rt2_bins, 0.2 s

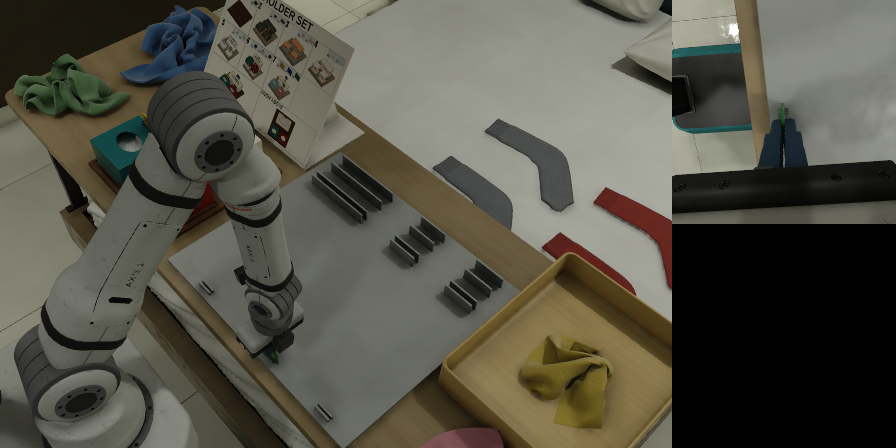R 363 -16 39, 0 17 -98, 100 1 0, 2. Camera 32 -579 1145, 43 49 -76, 76 -66 0

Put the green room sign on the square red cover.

0 129 132 144 128 128 128 255
